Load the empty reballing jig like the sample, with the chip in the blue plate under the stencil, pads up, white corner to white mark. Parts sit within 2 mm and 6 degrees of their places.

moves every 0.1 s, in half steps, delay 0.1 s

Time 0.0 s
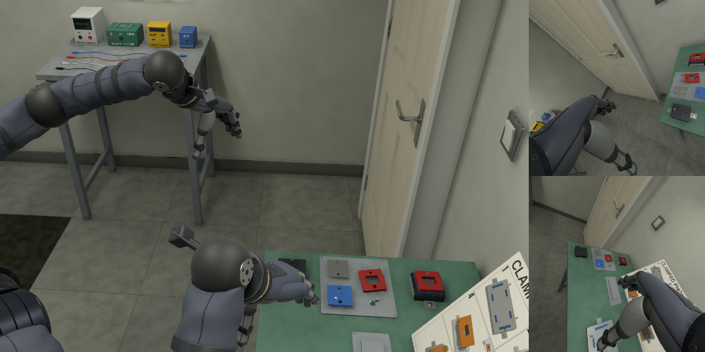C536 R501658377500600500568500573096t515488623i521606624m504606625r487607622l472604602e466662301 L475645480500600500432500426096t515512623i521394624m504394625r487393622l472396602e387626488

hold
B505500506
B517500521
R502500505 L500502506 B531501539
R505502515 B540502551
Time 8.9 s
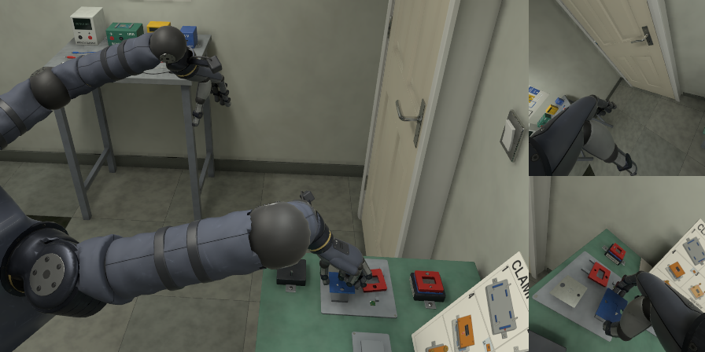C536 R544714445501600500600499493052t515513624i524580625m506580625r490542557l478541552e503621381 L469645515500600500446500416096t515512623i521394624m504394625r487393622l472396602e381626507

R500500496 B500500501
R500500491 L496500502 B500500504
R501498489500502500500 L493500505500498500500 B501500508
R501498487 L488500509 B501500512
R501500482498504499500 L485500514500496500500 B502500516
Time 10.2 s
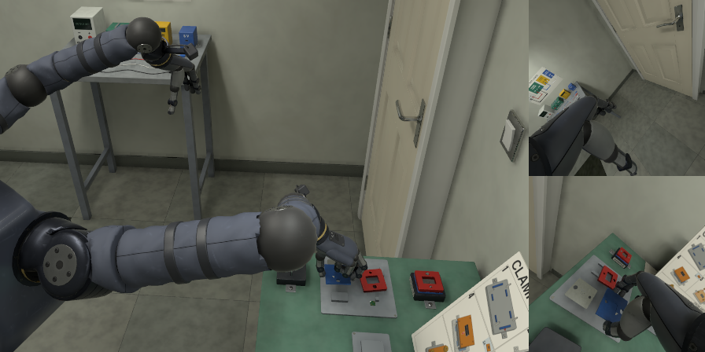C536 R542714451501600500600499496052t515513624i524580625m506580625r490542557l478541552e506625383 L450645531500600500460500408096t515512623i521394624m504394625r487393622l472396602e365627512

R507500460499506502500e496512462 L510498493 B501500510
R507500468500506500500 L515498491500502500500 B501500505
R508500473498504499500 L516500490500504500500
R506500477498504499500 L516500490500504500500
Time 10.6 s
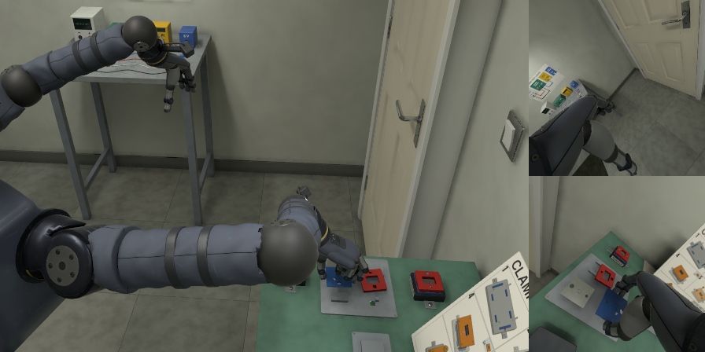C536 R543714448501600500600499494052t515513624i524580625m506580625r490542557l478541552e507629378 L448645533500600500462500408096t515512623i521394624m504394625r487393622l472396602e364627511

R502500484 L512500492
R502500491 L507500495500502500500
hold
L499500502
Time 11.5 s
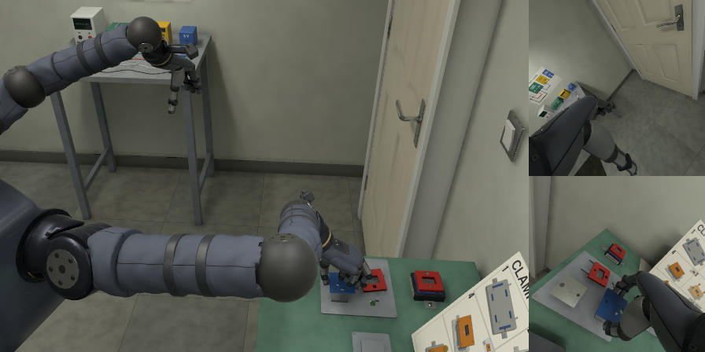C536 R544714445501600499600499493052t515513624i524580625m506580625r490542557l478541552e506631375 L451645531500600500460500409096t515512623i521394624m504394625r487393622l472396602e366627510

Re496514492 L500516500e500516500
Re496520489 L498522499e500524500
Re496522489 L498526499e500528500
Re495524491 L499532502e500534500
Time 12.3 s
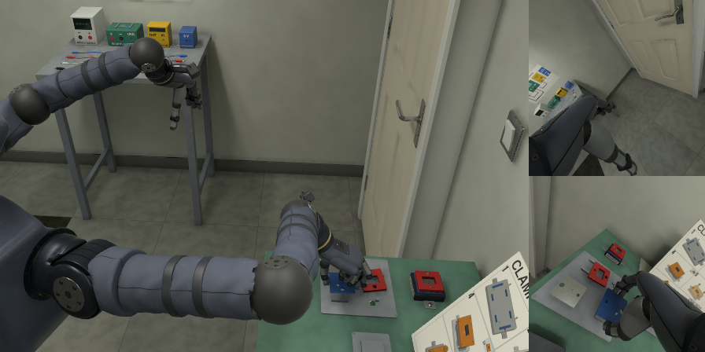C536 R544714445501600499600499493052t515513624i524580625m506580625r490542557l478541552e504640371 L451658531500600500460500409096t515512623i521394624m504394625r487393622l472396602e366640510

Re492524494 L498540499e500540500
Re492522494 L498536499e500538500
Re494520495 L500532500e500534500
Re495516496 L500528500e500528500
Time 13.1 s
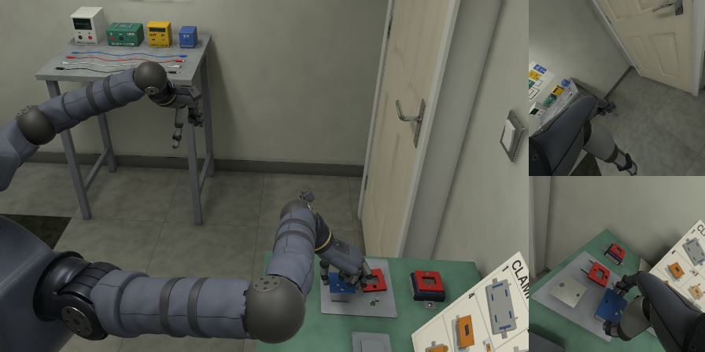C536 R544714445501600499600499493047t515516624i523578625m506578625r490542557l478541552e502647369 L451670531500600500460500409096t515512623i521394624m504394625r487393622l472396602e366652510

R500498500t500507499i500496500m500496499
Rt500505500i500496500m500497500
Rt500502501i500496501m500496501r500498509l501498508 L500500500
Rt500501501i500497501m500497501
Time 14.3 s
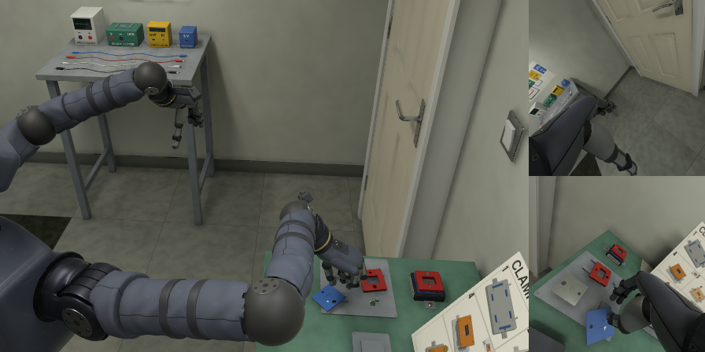C536 R543714445501600499600499500017t515529624i523560626m506562625r490540566l479539559e502647368 L451669531500600500460500409096t515512623i521394624m504394625r487393622l472396602e366651510

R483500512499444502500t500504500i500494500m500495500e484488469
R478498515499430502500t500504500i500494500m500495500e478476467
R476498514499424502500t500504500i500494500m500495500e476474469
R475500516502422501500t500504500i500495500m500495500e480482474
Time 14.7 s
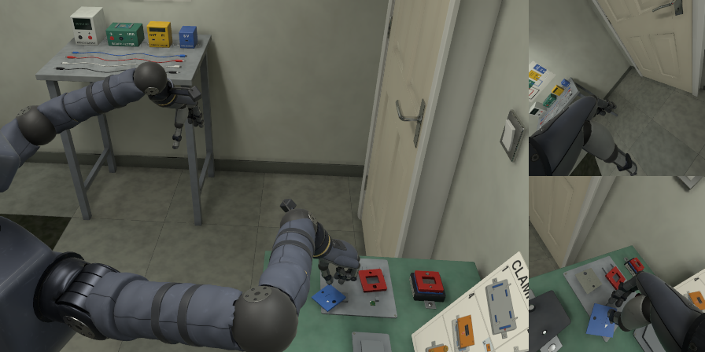C536 R540714448501600499592500540007t515534624i524554626m506557625r490540566l479539559e499645363 L451669531500600500460500409096t515512623i521394624m504394625r487393622l472396602e366651510

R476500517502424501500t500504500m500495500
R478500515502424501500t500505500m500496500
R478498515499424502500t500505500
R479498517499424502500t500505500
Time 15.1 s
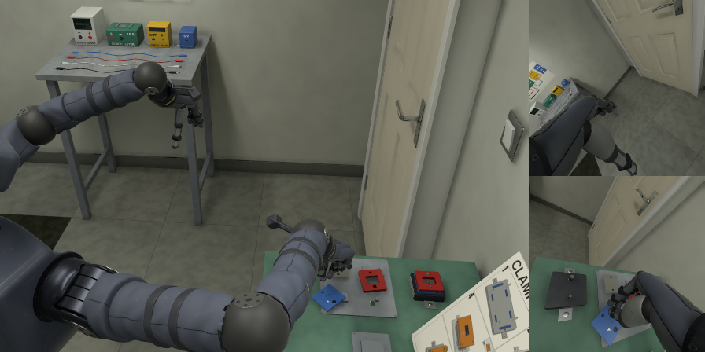C536 R534714451500600499556500583000t515539624i524550626m506551626r490540566l479539559e496643358 L451669531500600500460500409096t515512623i521394624m504394625r487393622l472396602e366651510

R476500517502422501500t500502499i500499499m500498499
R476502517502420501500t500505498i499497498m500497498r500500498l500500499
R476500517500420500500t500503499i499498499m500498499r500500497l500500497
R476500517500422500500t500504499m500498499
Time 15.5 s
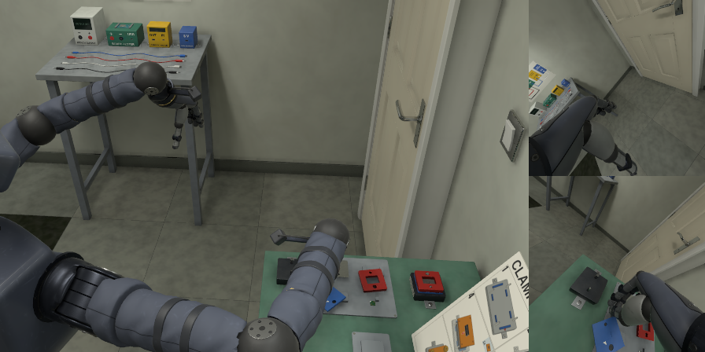C536 R529714455500600500496500600000t515541624i523550625m506550625r490540565l478539558e501659359 L451669531500600500460500409096t515512623i521394624m504394625r487393622l472396602e366651510

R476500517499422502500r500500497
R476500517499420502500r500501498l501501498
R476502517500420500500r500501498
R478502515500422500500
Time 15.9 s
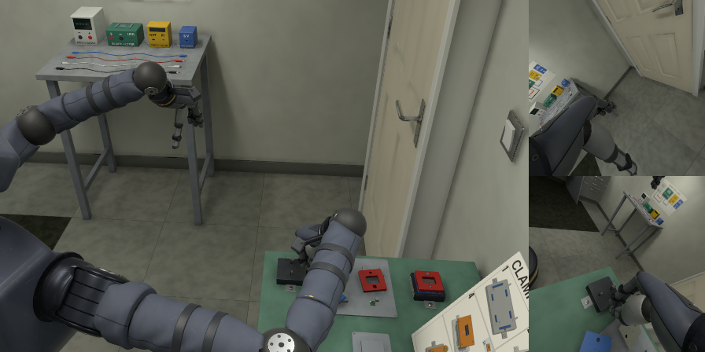C536 R525714458500600500447500585000t515541624i523550625m507550625r490541562l479540556e506674368 L451669531500600500460500409096t515512623i521394624m504394625r487393622l472396602e366651510

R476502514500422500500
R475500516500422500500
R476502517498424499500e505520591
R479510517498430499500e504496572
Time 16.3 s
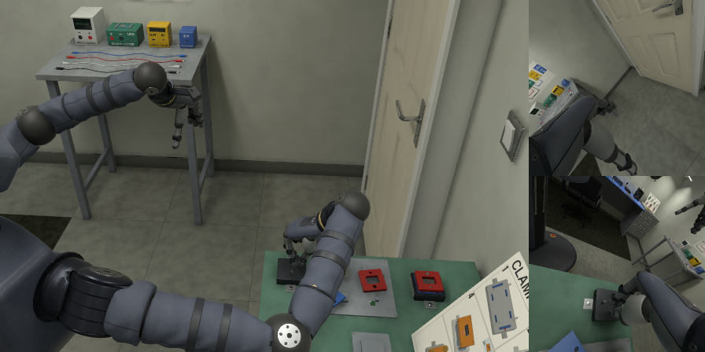C536 R519714462499600501407499536000t515541624i523550625m507550625r490541561l479540555e508689391 L451669531500600500460500409096t515512623i521394624m504394625r487393622l472396602e366651510

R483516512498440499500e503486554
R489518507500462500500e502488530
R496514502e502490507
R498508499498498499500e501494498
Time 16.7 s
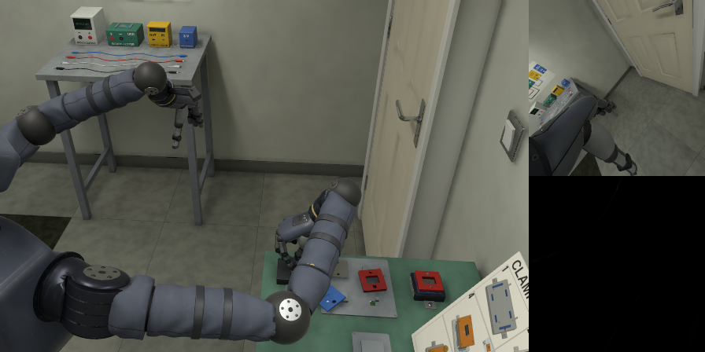C536 R516717464499600501400499508000t515541624i523550625m507550625r490541561l479540555e509687398 L451669531500600500460500409096t515512623i521394624m504394625r487393622l472396602e366651510

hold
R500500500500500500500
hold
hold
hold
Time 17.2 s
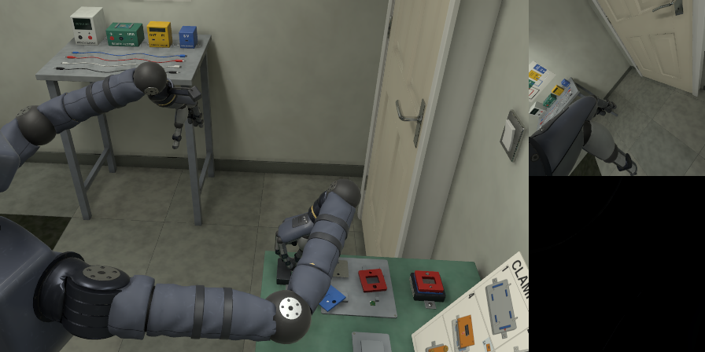C536 R516718464499600500400499507000t515541624i523550625m507550625r490541561l479540555e509687398 L451669531500600500460500409096t515512623i521394624m504394625r487393622l472396602e366651510

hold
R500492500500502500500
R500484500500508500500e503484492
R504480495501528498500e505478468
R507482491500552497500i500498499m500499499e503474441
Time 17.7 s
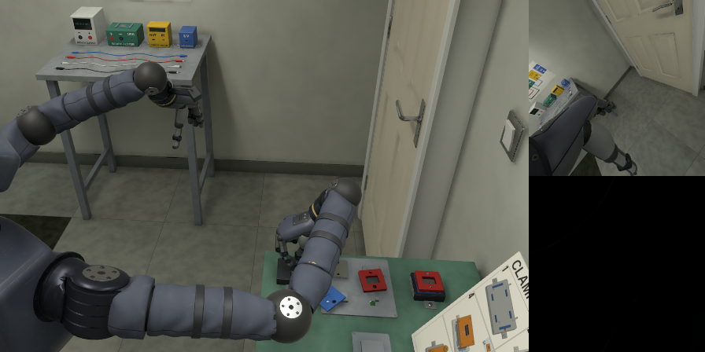C536 R517716464500600500401499516000t515541624i523550625m507550625r490541561l479540555e509684395 L451670531500600500460500409096t515512623i521394624m504394625r487393622l472396602e366651510

R511490486500568497500t500494500i501507501m500508501r500500501l500500501e498478422
R512496484501576496500t500478501i504523502m501524502r500500502l500499502
R512500484504578495500t500469501i503533501m500532501r499501503l500499504
R511498486504578495500t500472500i500523500m499524500r500500502l500499503
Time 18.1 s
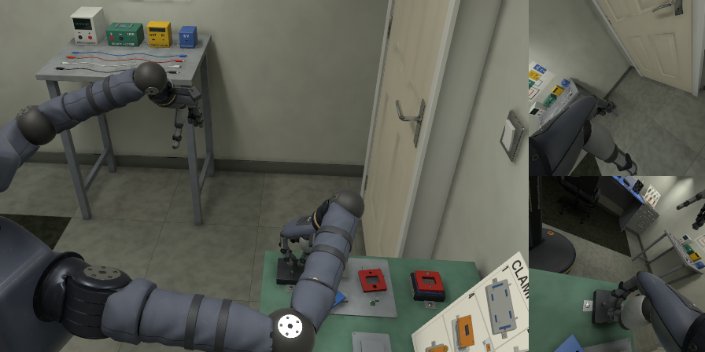C536 R519714461502600499419502559020t515529625i526564627m507565627r490541563l479540557e509680383 L451669531500600500460500409096t515512623i521394624m504394625r487393622l472396602e366651510

R511498486505578497500i498517498m499516498r500500502
R513500487505580497500i497508499l500500501
R514500486505580497500r500499501
R513500487505578497500r500499501
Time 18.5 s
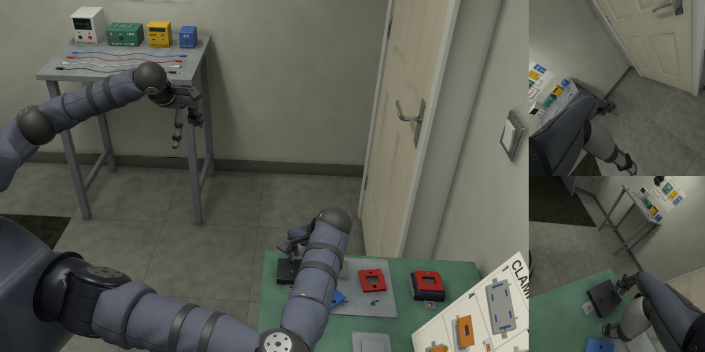C536 R522714459505600500465502594064t515507625i524586626m506586625r490541565l479539559e505670365 L451669531500600500460500409096t515512623i521394624m504394625r487393622l472396602e366651510

R511500486507578495500e473462453
R511498486507578495500
R511498486508578496500
R511500486508578496500
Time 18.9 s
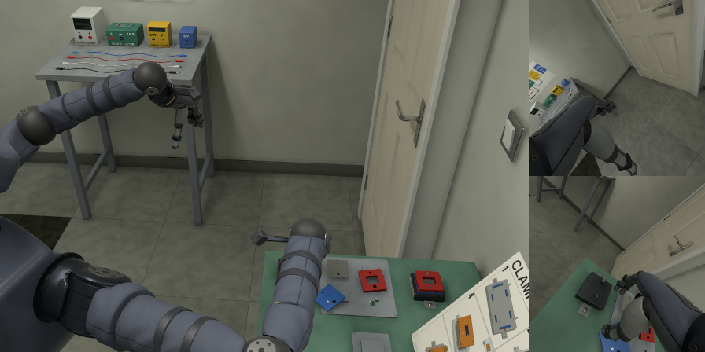C536 R525714455509600500528497596065t515507625i523587626m506587625r490540566l479539560e498660354 L451669531500600500460500409096t515512623i521394624m504394625r487393622l472396602e366651510

R511500489508578496500
R514498488508578496500
R514500488510578497500
R513500487511580496500
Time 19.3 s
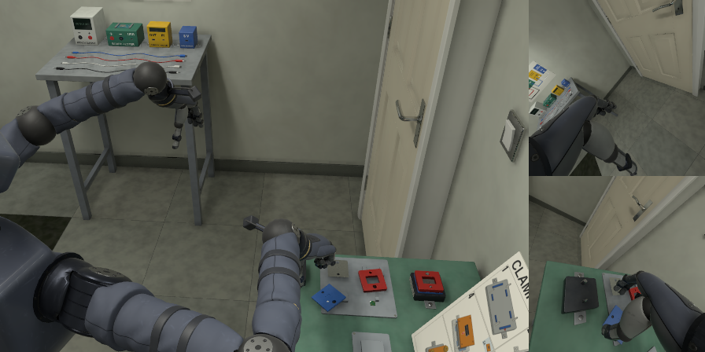C536 R528714453511599501570492571065t515507625i523587626m506587625r490540566l479539560e498659354 L451669531500600500460500409096t515512623i521394624m504394625r487393622l472396602e366651510

R513500487511580496500
R513500487510578497500
R513502487510578497500
R514502486510580497500
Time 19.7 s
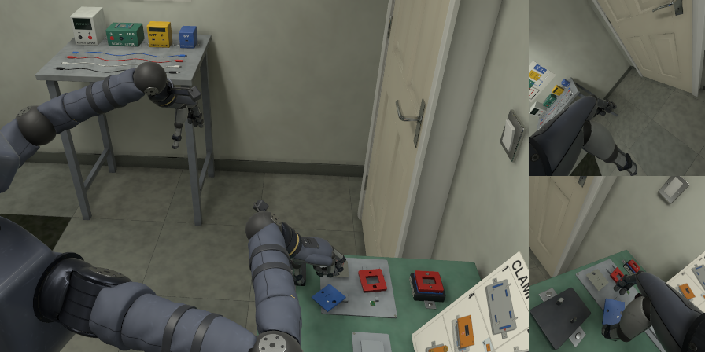C536 R531714450515599502598485514065t515507625i523587626m506587625r490540566l479539560e504670364 L451669531500600500460500409096t515512623i521394624m504394625r487393622l472396602e366652510

R512500484511580499500
R510502487511574499500e517546562
R507502491507554498500e511530544
R504500495503532500500e508506529
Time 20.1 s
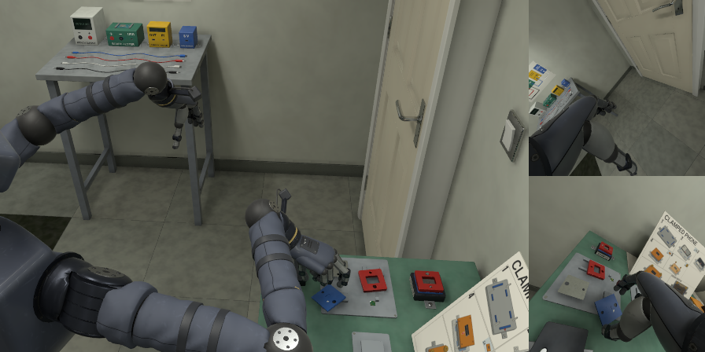C536 R533714447518598503593484466065t515507625i523587626m506587625r490540566l479539560e507678373 L451669531500600500460500409096t515512623i521394624m504394625r487393622l472396602e366651510

R501500496502522501500e507484521
R502500497503520500500e506474515
R502500497503520500500e503470512 Le500498500
R502502497503520500500e503468512 Le500502500
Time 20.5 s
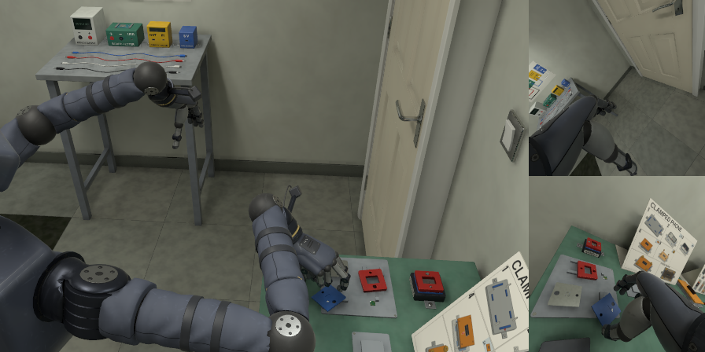C536 R534714446518598502586485451065t515507625i523587626m506587625r490540566l479539560e508676377 L451669531500600500460500409096t515512623i521394624m504394625r487393622l472396602e366651510

R502500497503520500500e503470512 Le500504500
R502500497503522500500e503470512 Le500504500
R505500494506530499500e502464517 Le500504500
R506500492508540499500e501458518
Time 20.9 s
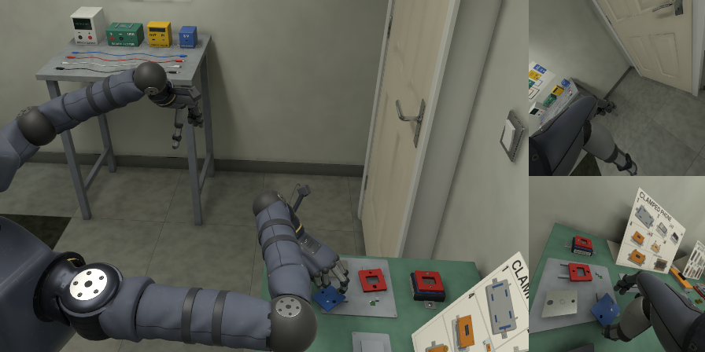C536 R535714446519598502577486437065t515507625i523587626m506587625r490540566l479539560e509669380 L451669531500600500460500409096t515512623i521394624m504394625r487393622l472396602e366652510

R506498492508540499500e500462523
R505498494506532499500e499474520
R504500495503520500500e500484510
R501500498501510498500
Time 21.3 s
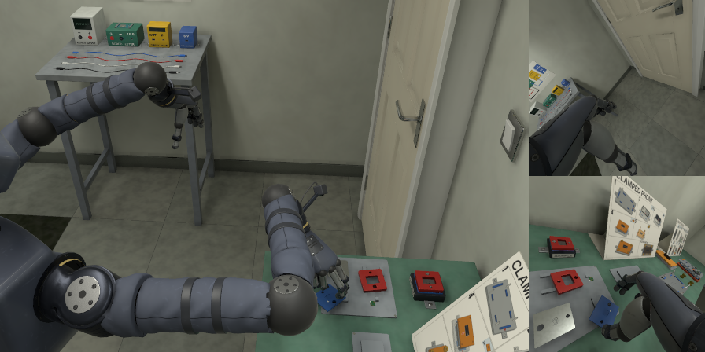C536 R536714444521598502557490418065t515507625i523587626m506587625r490540566l479539560e509661385 L451669531500600500460500409096t515512623i521394624m504394625r487393622l472396602e366652510

hold
R498500499
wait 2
R500504500
R500512500
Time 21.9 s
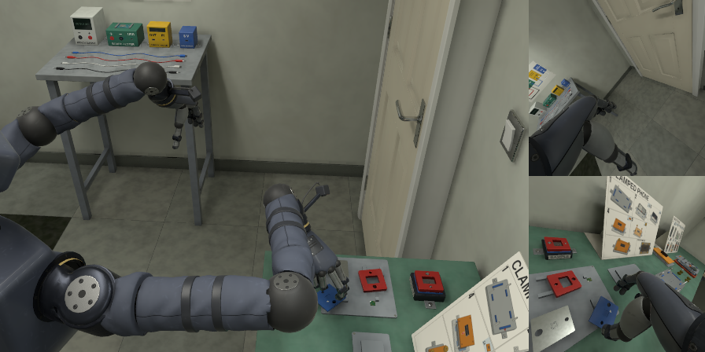C536 R536714444521598502555490417065t515507625i523587626m506587625r490540566l479539560e509661385 L451669531500600500460500409096t515512623i521394624m504394625r487393622l472396602e366652510

R498524499498498499500
R498534499496498499500
R498536499496498499500
R499532502497500498500
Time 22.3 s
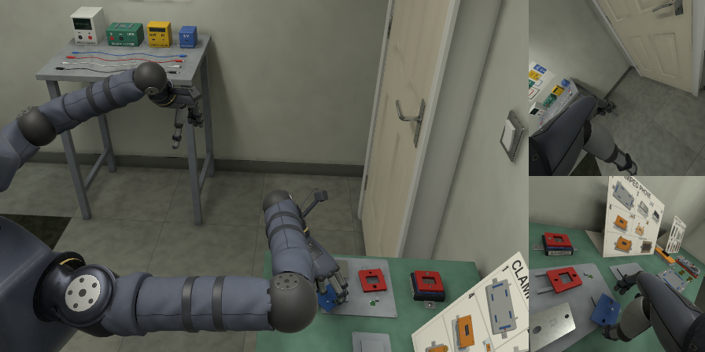C536 R536720444522598500556488418065t515507625i523587626m506587625r490540566l479539560e509662387 L451669531500600500460500409096t515512623i521394624m504394625r487393622l472396602e366652510

R499524502
R500518500
R498510499
R498506499
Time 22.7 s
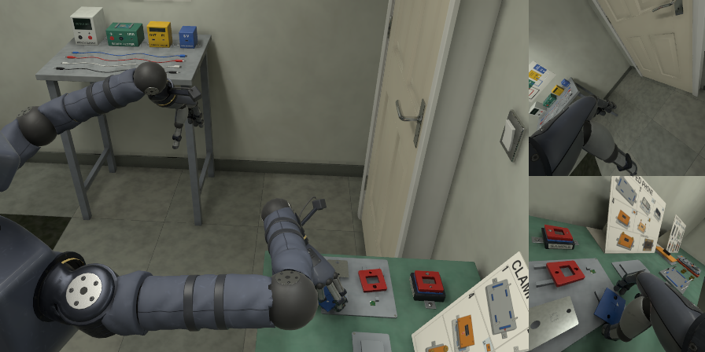C536 R536725444523597499556486418065t515507625i523587626m506587625r490540566l479539560e510663388 L451669531500600500460500409096t515512623i521394624m504394625r487393622l472396602e366652510

Rt500499500
hold
Rt499504500i500498500m500496501
Ri500497499m500495500
Rt499505500m500495500
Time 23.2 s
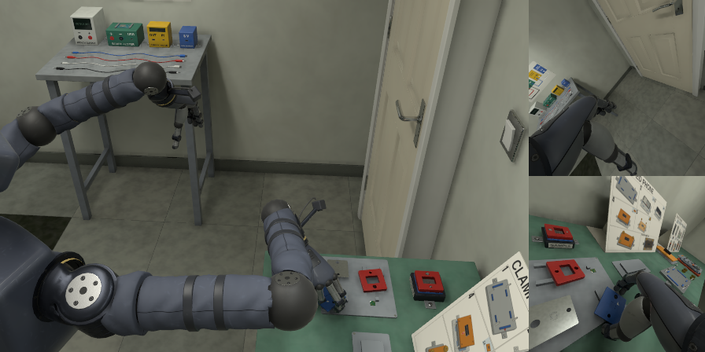C536 R536725444522597500556487418063t515507624i523586626m506585626r490540566l479539560e510663388 L451669531500600500460500409096t515512623i521394624m504394625r487393622l472396602e366652510

Ri501496500m500495500
Ri501495500m500495500
Rt500505500i500495500m500495500
Ri500495500m500499500
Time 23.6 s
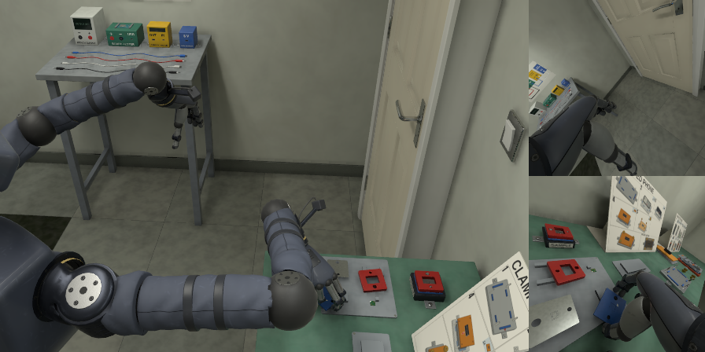C536 R536725444522597500556487418058t515508624i524582625m506580625r490540566l479539560e510663388 L451669531500600500460500409096t515512623i521394624m504394625r487393622l472396602e366652510

Rt499500500i500495500
Rt500501500i500499500m500499500
Rt500506500i499499500m500496499r500500499l500500499
Rt500509500i499498500r500500497l501500497
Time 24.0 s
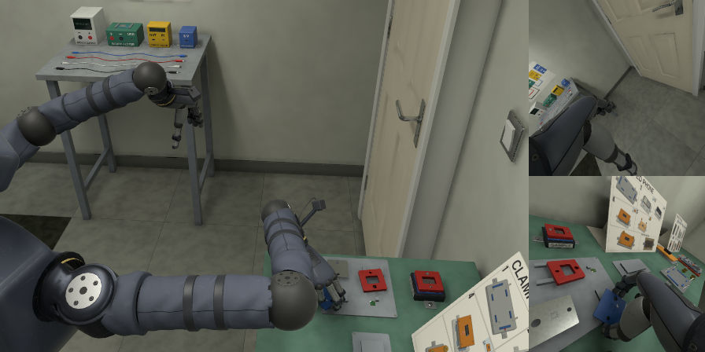C536 R536725444522597500556487418056t515508624i524578625m506579626r490540566l479539560e510663388 L451669531500600500460500409096t515512623i521394624m504394625r487393622l472396602e366652510

Rm500496499
Rr500500497
Ri500497500r500500497l500500498
Rl500500498
Rr500500497l500500498
